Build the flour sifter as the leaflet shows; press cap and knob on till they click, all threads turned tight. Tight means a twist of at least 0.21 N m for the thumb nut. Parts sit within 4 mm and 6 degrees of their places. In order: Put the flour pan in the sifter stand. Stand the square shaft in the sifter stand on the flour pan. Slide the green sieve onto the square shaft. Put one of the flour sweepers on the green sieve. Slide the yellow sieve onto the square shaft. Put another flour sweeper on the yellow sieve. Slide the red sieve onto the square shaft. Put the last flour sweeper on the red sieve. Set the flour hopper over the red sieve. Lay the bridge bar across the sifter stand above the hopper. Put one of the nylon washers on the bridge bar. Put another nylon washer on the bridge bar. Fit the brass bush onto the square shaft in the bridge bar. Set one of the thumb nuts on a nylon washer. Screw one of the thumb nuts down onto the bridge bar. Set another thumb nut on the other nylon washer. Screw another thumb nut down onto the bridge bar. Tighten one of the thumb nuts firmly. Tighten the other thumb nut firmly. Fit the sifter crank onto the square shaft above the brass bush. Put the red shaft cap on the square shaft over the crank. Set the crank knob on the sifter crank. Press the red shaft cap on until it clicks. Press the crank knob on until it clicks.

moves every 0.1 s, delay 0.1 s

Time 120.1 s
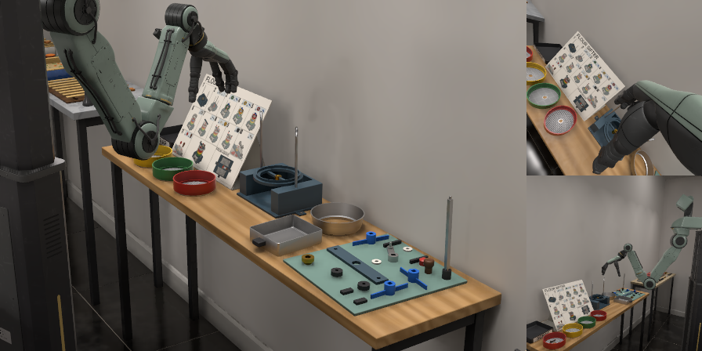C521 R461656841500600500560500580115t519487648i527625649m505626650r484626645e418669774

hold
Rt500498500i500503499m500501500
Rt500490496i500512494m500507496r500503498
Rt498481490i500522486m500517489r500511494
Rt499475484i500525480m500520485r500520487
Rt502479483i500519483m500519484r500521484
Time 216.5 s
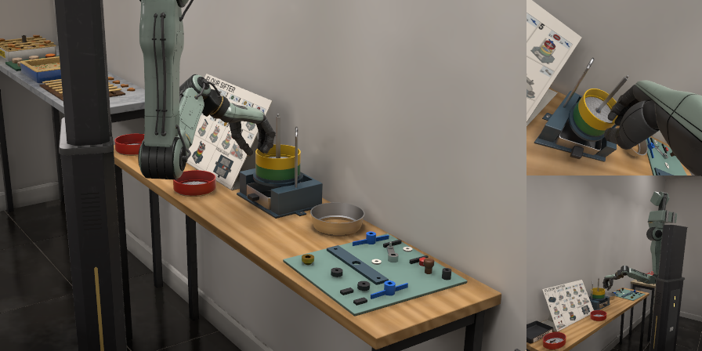C521 R494696832525596510591474533018t519538649i527574650m506574650r484575645e440667730

hold
hold
Rt500499501i500503501m500500499
Rt500488503i499515503m500492493r500494497
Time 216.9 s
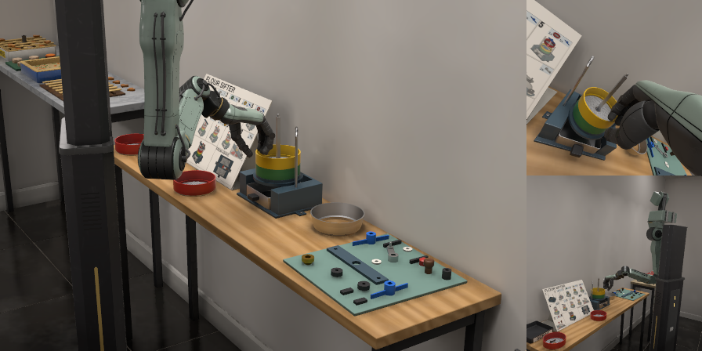C521 R494696832525596509591474533018t519538649i527574650m506574650r484575645e440667730

Rt500471503i496533503m501478471r501479482
Rt500458499i494542498m502479454r502471457
Rt500462496i493534495m502490457r502481450
Rm501500471r501495457
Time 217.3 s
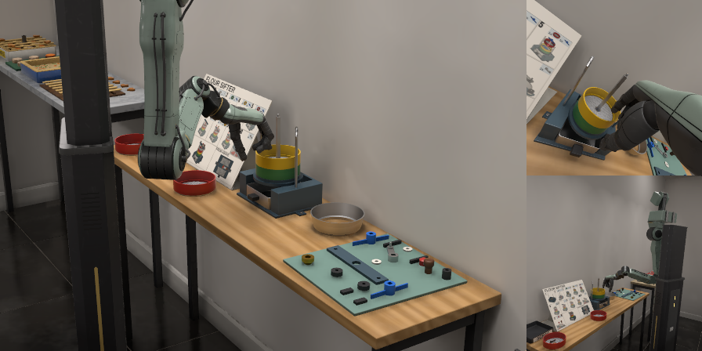C521 R494696832525596509591474533059t519504651i523612652m507551611r486548613e440667730

Ri498510497m500501486r501501481
Rr500499492
Rm500500497r500501496
hold
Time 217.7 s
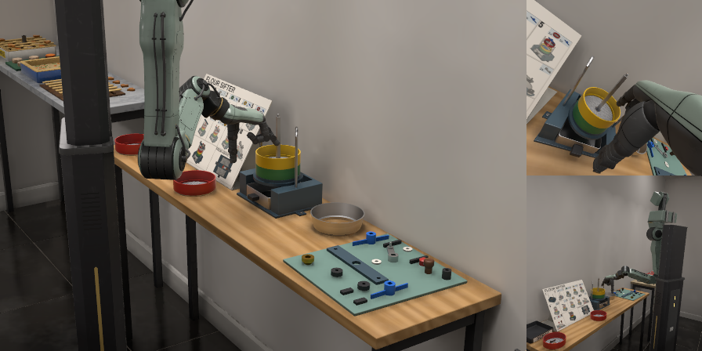C521 R494696832525596509591474533082t519488648i520625648m507552591r487547583e440667730

R502492500500499501500t500507501i500496501
R506479500500498501500t500511501i500493501
R514467498501496501500t500513501i500490501
R523459496501494502500t500512500i500490500
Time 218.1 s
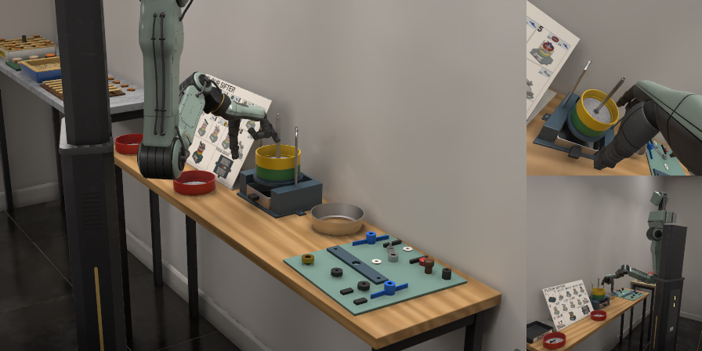C521 R496690832523597510590474535071t519496649i520619650m508553590r487549580e439667732

R529461494501493503500t500511500i500490500
R530472492502493503500t500511500i500490500
R529481490502493502500t500511500i500490500
R528484489501493502500t500511500i500489500
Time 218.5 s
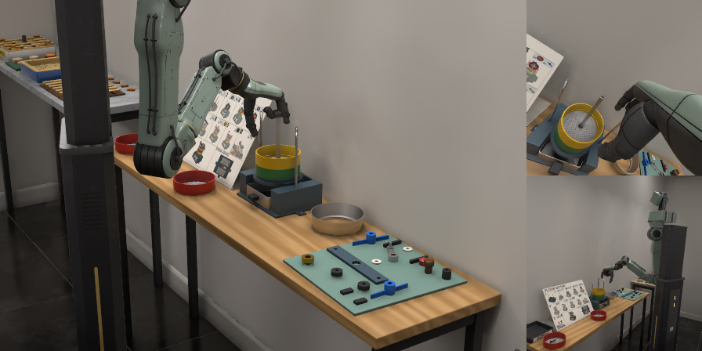C521 R507675830517597515587478544050t519510649i520606650m508553590r487549580e436668739

R527488487501493503500t500510500i500489500
R525494484501493503500t500509500i500489500
R525497483501493502500t500508500i500489500
R525497483501493502500t500503500i500494500r500500499
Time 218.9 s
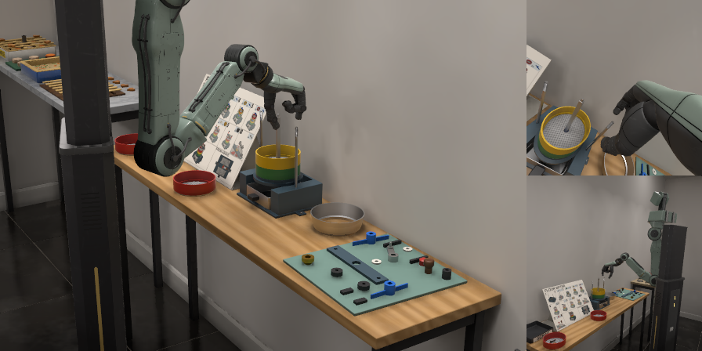C521 R519671823511598518583481553031t519522649i520592650m508553589r487549580e437668745

R524500481501492503500t500498500i499500500r500499500
R524504479501492504500t501500500i499499500
R525505478501492504500t500506499i500494499r500500499
R525506476500491504500t502520496i503481496m500500497r500501497
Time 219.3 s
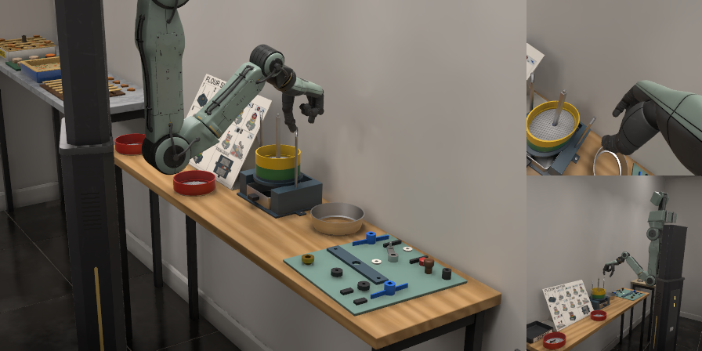C521 R529672815504598521576484563028t520524649i519588650m508553589r487548580e443669750

R526510473500490504500t500502500i500499500m500500501r500501500
R528513470500489505500t500506499i500495500m500500499r501500500
R530517467500487506500t499491502i498509502m500500502r500500502
R532522465500486506500
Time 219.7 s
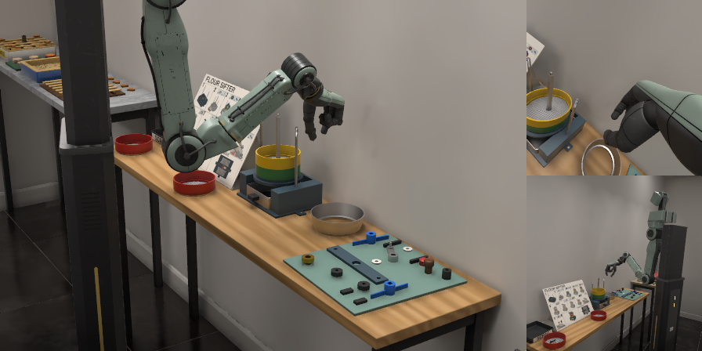C521 R540676802493597521566488574014t520533648i520580649m508552588r487549579e457668752

R532526464500487506500
R530527467499488506500
R528528470498488505500
R526529474498489504500
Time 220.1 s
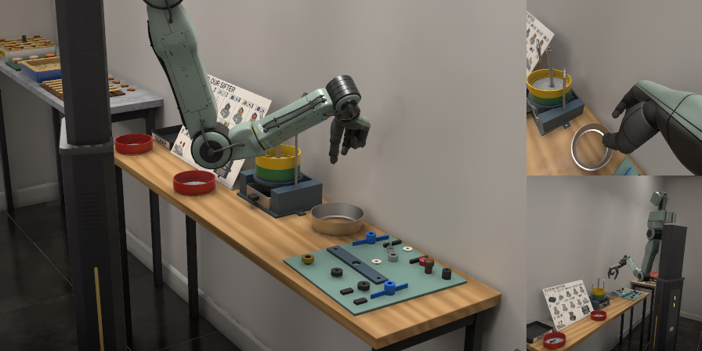C521 R553688787480596519550493586023t519527649i520585650m508552590r487549580e475664749

R524530477498491504500
R523530478498492504500
R520530481499493503500
R517531484499494502500
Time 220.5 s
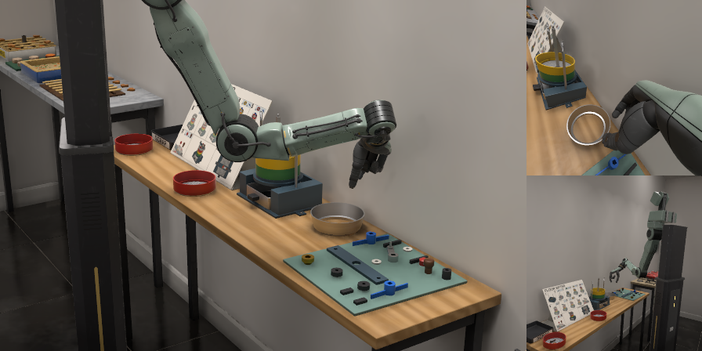C521 R563701776471595514537498593023t519527649i520586650m508552590r487549580e490657746

R516532487498495501500
R514533489498497501500
R511535491499498501500
R508532493
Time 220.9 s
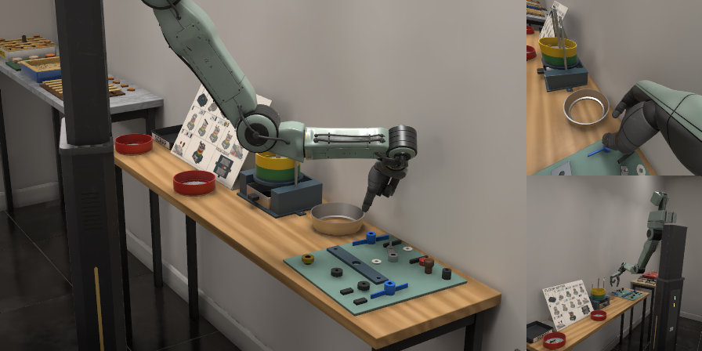C521 R570715771467594511531500595023t519527649i520586650m508552590r487549580e501651743

R505526495
R501515498
hold
hold
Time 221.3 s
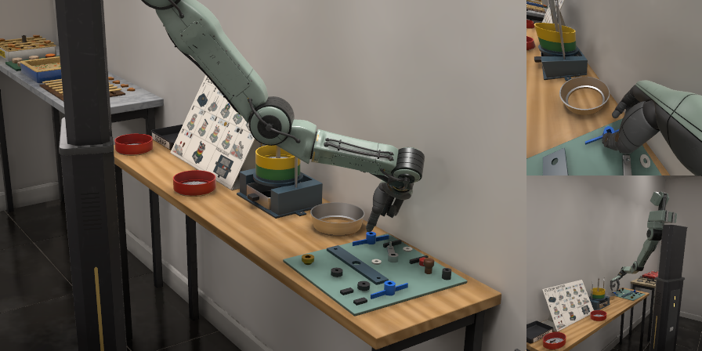C521 R572725769466594511530500595023t519527649i520586650m508552590r487549580e504648742

hold
hold
hold
hold
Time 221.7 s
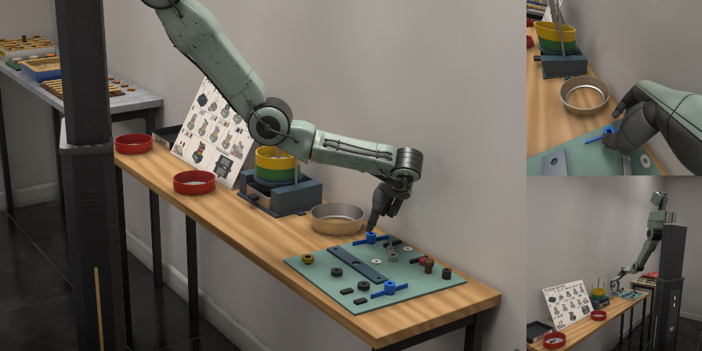C521 R571725769467594511530500595023t519527649i520586650m508552590r487549580e504648743

R500510500
R500520499500500499500
R501520499
R501515500
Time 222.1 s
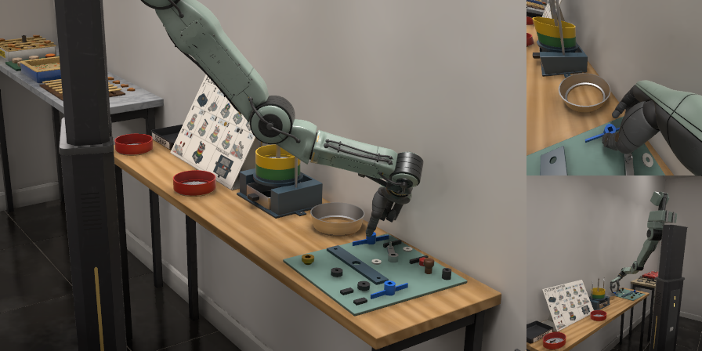C521 R571730769467594511530500595023t520527649i520586650m508552590r487549580e507646742

R501508500
hold
hold
hold
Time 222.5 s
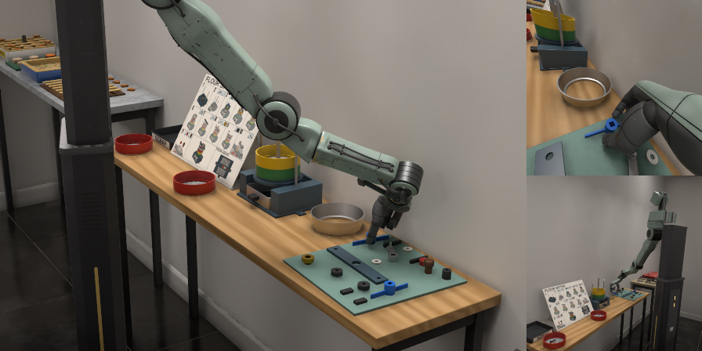C521 R572733769468594511530500595023t520527649i520586650m508552590r487549580e508645742

Rt500504500i500499500
Rt500507500i501496500
hold
Rt500505500i500496500
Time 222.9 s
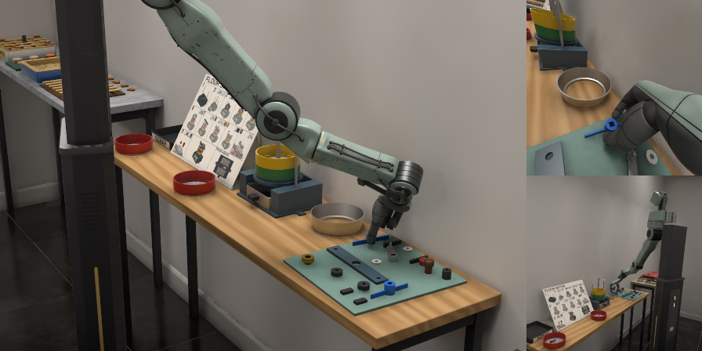C521 R572733769468594511530500595016t520533649i520583650m508552590r487549580e508645742

Rt500504500i500496500
Rt500504500i500496500
Rt500504500i500496500
Rt499505500i500496500
Rt500503499i500497499
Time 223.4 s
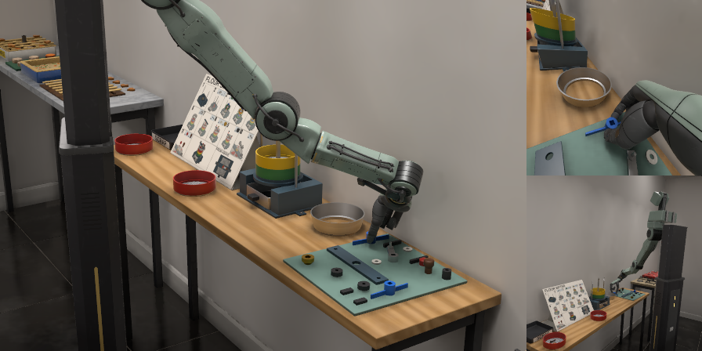C521 R572733769468594511530500595010t520537649i520579650m508552590r487549580e508645742

Rt500509497i501491497m500500497r500500497
Rt501514495i502486496m500499496r500500496
Ri502486496
Rt502514496m500500496r500500497
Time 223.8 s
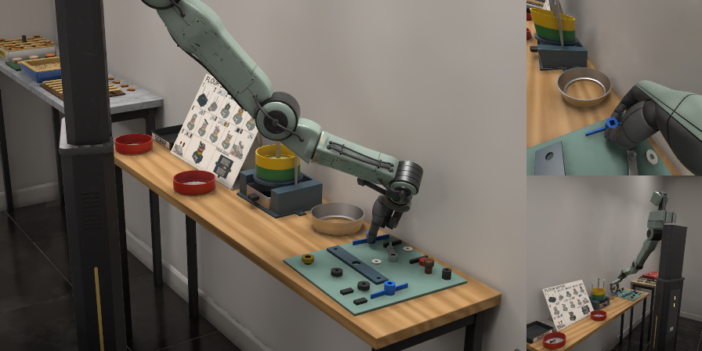C521 R572733769468594511530500595007t519539648i521578650m508552586r487549576e508645742

Ri502486496m500500496r500500497
Rm500500496r500500497
Rt501514496m500500496r500500497
Rm500500496r500501497
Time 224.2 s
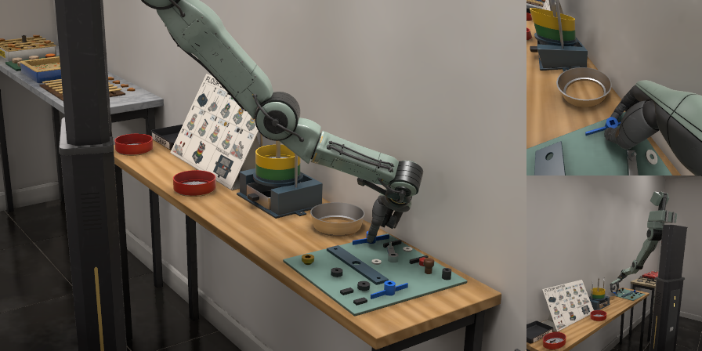C521 R572733769468594511530500595008t520538648i521578650m508552581r487549573e508645742

R500498500
R499489501m500501497r500501497
R497480504
R493477509500502500500
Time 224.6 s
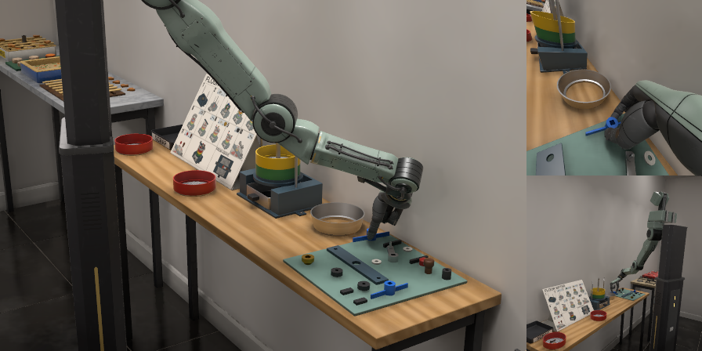C521 R571729769468594511531500595008t520539648i521578650m508553577r487550569e505648743

R490478513500504500500m500501498r500501498
R488480514500505501500
R488480516500507501500
R486478520500510501500
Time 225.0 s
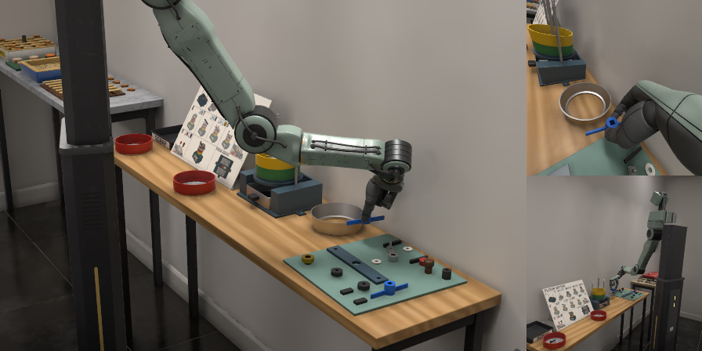C521 R567719776469594513538500592009t520539648i521578650m508554575r487551567e493656746

R484477523501512500500
R484476524501513500500
R483475527501515501500
R482474529500517501500
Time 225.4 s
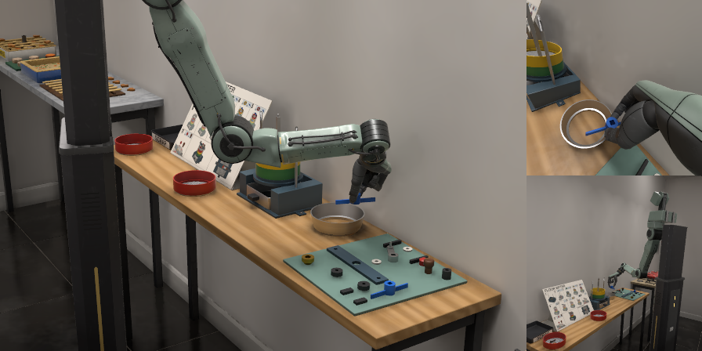C521 R560709787472594519556500583009t520539648i521578650m508554575r487551567e478663749

R481473532500519500500
R481471535501522500500
R480470536501524500500
R479471536501524500500
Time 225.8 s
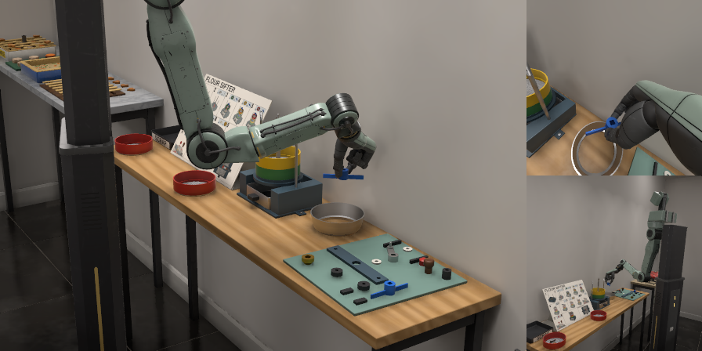C521 R552696802480594526580500561009t520539648i521578650m508554575r487551567e461667753

R480473535501523500500
R481474534501522500500
R481475533501521501500
R481476532501519501500
